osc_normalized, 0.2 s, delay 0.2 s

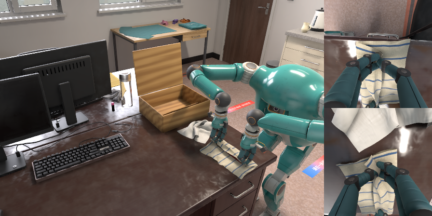R 464 -77 31, 0 0 -100, -100 -1 0, 0, tips 0 -6 145, 12 4 147, -12 3 147. L 466 102 31, 1 -1 -100, 100 1 1, 0, tips 0 5 145, 12 -4 146, -12 -3 146. Base. Camera 1256 599 810, -48 -72 -51, -83 55 1

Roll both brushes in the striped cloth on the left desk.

[0.015, -0.002, 0.007, 0.000, 0.000, 0.000, 1.00, 0.000, -0.144, 0.075, 0.000, 0.131, 0.050, 0.000, 0.132, 0.057, 0.014, 0.000, 0.006, 0.000, 0.000, 0.000, 1.00, 0.000, 0.157, 0.075, 0.000, -0.125, 0.050, 0.000, -0.119, 0.050, 0.000, 0.000, 0.000]
